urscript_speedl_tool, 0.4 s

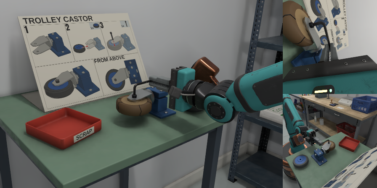R 47 257 824, -74 1 67, -1 -100 1, 6. Camera 1216, 1 34 94, 100 -4 0

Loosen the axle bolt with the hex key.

speedl(in_tool([0.001, 0.012, -0.010, 0.00, -0.13, -0.01]), a=5)
rq_move(254)
